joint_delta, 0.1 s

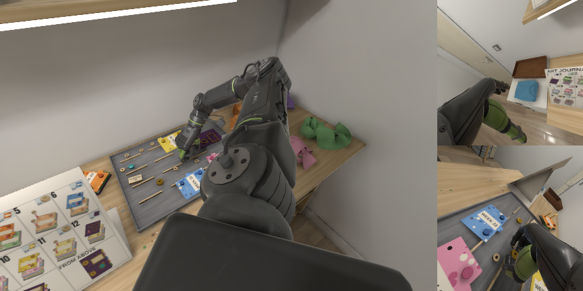R joints 58 93 -97 74 148 -61 -112, 285 -554 39, 0 0 -100, 44 90 0, 10, tips 17 30 107, 18 65 107, 6 43 74, -10 40 66, -21 39 60. L joints 126 43 -82 87 89 -98 43, 497 221 524, 0 0 -100, -100 0 0, 96, tips 15 12 123, 21 -106 124, 4 -106 125, -13 -107 122, -28 -104 102. Torso joints 448. Base. Head -75 45. Camera 42 -81 620, 18 -69 -70, -97 -26 0

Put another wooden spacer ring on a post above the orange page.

R486497484478524489452500t500500500i500500500m500500500r500500500l501500500 B500500500
